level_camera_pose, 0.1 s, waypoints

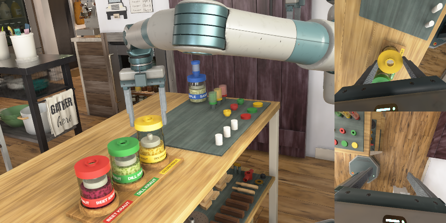R 563 255 1620, 0 100 0, 53 0 85, 128. L -96 378 982, 0 100 -1, 100 0 -10, 88. Base. Camera 532, -3 34 94, 100 10 0
R641564655500600500553500585128 L476594496500600499600500490088 B500500500

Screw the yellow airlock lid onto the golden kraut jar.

L476598495500600500599500489077
